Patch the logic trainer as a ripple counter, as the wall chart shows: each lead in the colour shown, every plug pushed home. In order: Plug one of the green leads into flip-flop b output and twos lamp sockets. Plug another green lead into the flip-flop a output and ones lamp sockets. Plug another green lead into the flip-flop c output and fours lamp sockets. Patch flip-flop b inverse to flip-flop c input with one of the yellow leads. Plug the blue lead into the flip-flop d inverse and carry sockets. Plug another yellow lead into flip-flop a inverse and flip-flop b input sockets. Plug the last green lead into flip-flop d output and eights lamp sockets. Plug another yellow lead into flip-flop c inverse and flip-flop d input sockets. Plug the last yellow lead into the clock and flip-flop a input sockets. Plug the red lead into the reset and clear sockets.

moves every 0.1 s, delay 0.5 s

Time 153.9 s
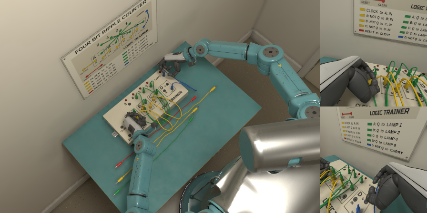C568 R506816420471582451414501552004t518533607i518561608m507543574e605757405 L476827374527565571593500464000t517462606i519447608m506455563e483788258

R498500500 L502481502503500499500
R498499500501499500500 L503483505507500499500
L505490508510500498500
R500500500 L505493509511500498500
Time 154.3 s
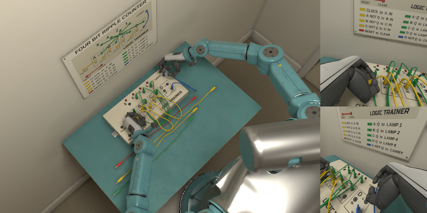C568 R506816420471582451414501552004t518533607i518561608m507543574e605757405 L476827374527565571593500464000t517462606i519447608m506455563e483788258

L505493510512500498500
L506493510512500498500
L506494509511500498500
L504496507509500498500
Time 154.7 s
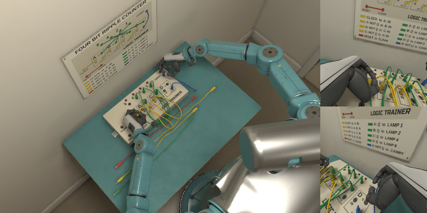C568 R506816420471582451414500551004t518533607i518561608m507543574e605757405 L477820375528559575593502464000t517462606i519447608m506455563e483788258

L503498504507500499500
L502498502
hold
hold
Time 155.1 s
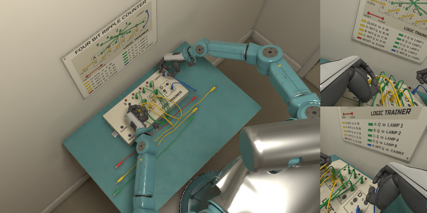C568 R506816420471582451414500551004t518533607i518561608m507543574e605757405 L479817380530545584593505464000t517462606i519447608m506455563e489793258

hold
hold
L502507500500500502500
L504515499501500504500e510507500
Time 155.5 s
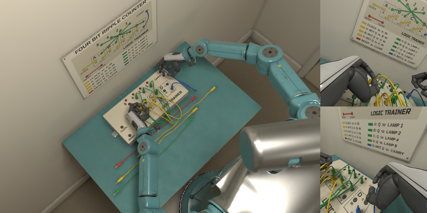C568 R506816420471582451414500551004t518533607i518561608m507543574e605757405 L480815382530537588593507465000t517462606i519447608m506455563e494797259

L505518499501500504500e514509500
L504516499500500504500e516509501
L502513499
L499511498500500501500
L498510498
L498509499
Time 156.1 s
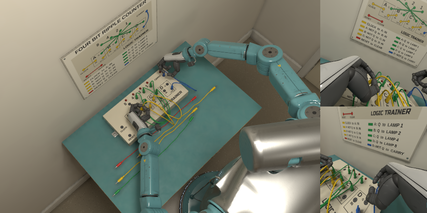C568 R506816420471582451414500551004t518533607i518561608m507543574e605757405 L481818382529538588593510465000t517462606i519447608m506455563e497799259

L499506500
L499504500
hold
hold
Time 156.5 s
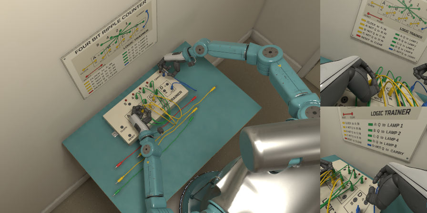C568 R506816420471582451414500551004t518533607i518561608m507543574e605757405 L482823381528539588592514464000t517462606i519447608m506455563e502802260

hold
L497502498500500498500
L495501497499500497500
L493497495495499497500
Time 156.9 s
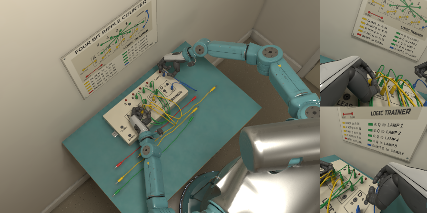C568 R506816420471582451414500551004t518533607i518561608m507543574e605757405 L482825381528539588592515464000t517462606i519447608m506455563e503802260

L491495492490499497500
L489496489488499497500
L489498489488499498500t501496499i501504498
L491501491491500499500t501496498m500501502
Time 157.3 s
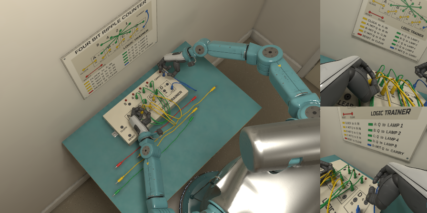C568 R506816420471582451414500551004t518533607i518561608m507543574e605757405 L481825380529538588592513464000t517462606i519447608m506455563e502802259

L493505493493500499500i501505497
L495508494490499501500t500494497i501506496
L497509495486499503500e485485507
L498508496489500502500t500492497i501507496m500499499
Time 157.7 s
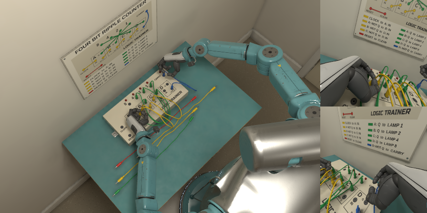C568 R506816420471582451414500551004t518533607i518561608m507543574e605757405 L478823377529550582593505464000t518462606i519447609m506455563e489794257

hold
hold
hold
hold
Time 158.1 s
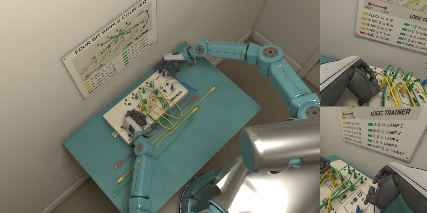C568 R506816420471582451414500551004t518533607i518561608m507543574e605757405 L477825375528559576593501464000t518463606i519447609m507456565e486790257

hold
hold
hold
hold
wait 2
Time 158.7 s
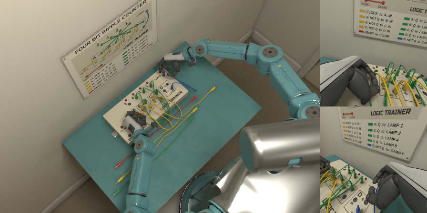C568 R506816420471582451414500551004t518533607i518561608m507543574e605757405 L476825374528563572593501464000t518462606i519446609m507455564e482787259

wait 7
R506499488503502498500 L500502499500500500500t500493496m500500499
R513498476507504495500 L500499500t500497498i501503497m500500502
R517497471507504494500 L500498500496500502500t500502499i500496498m500501504
R517498471506503494500e510469507 L499497500491501503500t500505501i499493499m500501506
R516499471506503493500e510485503 L499496501489502504500t500506501i499492500
R519499466508505492500e513497502 L500498500486502506500t500504500i499495500
R522498460511506491500 L501498500484502507500i500498500m500500502
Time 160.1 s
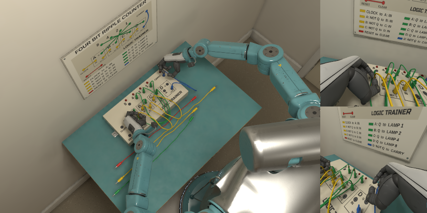C568 R507816418471584453415500552004t518533607i518561608m507543574e607755406 L476826375528563572593501464000t518462607i519446609m507455564e483787259

R523499457512506491500 L500499500483502507500m500500502
R523500457512506491500 L500499501483502507500t500499500i500501500m500500504
R523505457511505491500e484505497 L500500501482502508500t500495500i500505500
R523509458510505491500e476507495 L500500502482502508500
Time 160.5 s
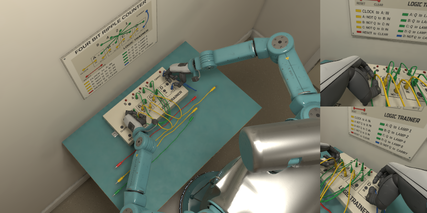C568 R514815406477590464417502556004t518533607i518561608m507543574e612743410 L476825374526572565593500462003t518466607i518440608m507456569e480784261

R521511462509505492500e473511493 L500501502483502508500i501505500
R518512468508504494500e475514492 L501500501483502508500i501505500
R513511476505503495500e480512493 L501500500488502505500t500504500i501505500
R508508484503502496500 Li500505500
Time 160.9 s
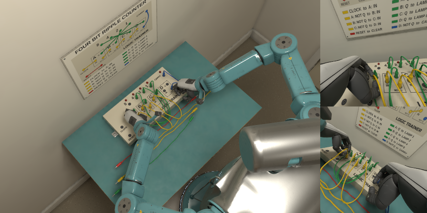C568 R525815389487597482423502564004t518533607i518561608m507543574e614745410 L476825374519587545592500460005t518468606i518438608m507456572e477778270

R504504491 L500506500t500501500i500501499
R502501497501500499500 L501511500t500496499i500503498m500500499
L503514499t501492497i501505496m500500497
L503517498t501495498i501503499
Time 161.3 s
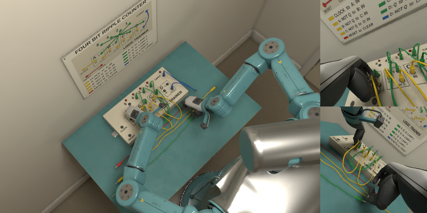C568 R535820372497600497428500570004t518533607i518561608m507543574e602751406 L476825373508598517590500456000t518463606i519445608m507456574e479772282

R499501501 L503519498t500497499i500503500m500500497
L504519498499500500500m500500497
hold
L503519497
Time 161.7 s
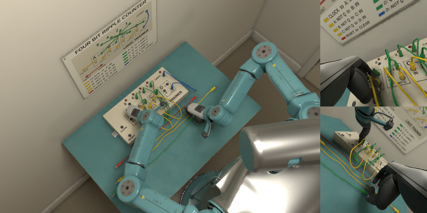C568 R537822369500600500429500571004t518533607i518561608m507543574e600752405 L475827373508598516590500456000t518466606i519447607m507456574e479773282

hold
hold
hold
hold
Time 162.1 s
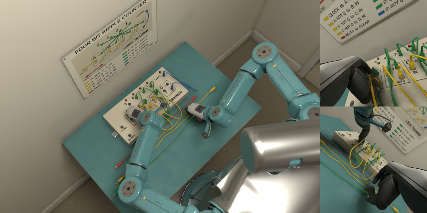C568 R537822368500600500429500571004t518533607i518561608m507543574e600752405 L476828373507598518590502456000t517464604i519445605m507456569e480774282

R498500503
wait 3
L502510499499500499500i500504501m500500501e500500500
L501502500500500499500t500499501i500501502m500500502e498497500
L500499501t500502501i499496502
